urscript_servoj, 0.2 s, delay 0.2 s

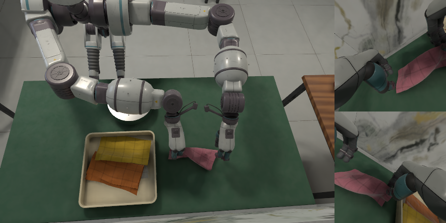R joints 129 -20 -91 62 48 -83 85, 777 447 915, 16 1 -99, 99 2 16, 0, tips 22 51 152, 28 69 154, 6 64 152. L joints -22 99 55 89 88 -45 10, 776 645 907, 9 0 -100, -100 -1 -9, 25, tips 21 -35 153, 30 -81 155, 6 -81 155. Torso joints 290. Base. Camera 1017 345 1850, -42 7 -90, 4 100 5
servoj([2.2472, -0.3566, -1.5937, 1.0801, 0.8309, -1.4490, 1.4792]) # right
rq_move(255) # right
set_thumb([0.022, 0.051, 0.152]) # right
set_index([0.028, 0.069, 0.154]) # right
set_middle([0.006, 0.064, 0.152]) # right
servoj([-0.3846, 1.7332, 0.9635, 1.5510, 1.5387, -0.7931, 0.1777]) # left
rq_move(200) # left
set_thumb([0.021, -0.035, 0.153]) # left
set_index([0.030, -0.081, 0.155]) # left
set_middle([0.006, -0.081, 0.155]) # left
set_torso([0.290])
set_base([0.000, 0.000, 0.0000])

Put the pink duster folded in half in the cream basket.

set_thumb([0.025, 0.076, 0.141]) # right
set_index([0.029, 0.050, 0.146]) # right
set_middle([0.006, 0.060, 0.150]) # right
rq_move(175) # left
set_thumb([0.021, -0.030, 0.153]) # left
set_index([0.030, -0.086, 0.155]) # left
set_middle([0.006, -0.087, 0.155]) # left
set_base([0.000, 0.000, 0.0002])
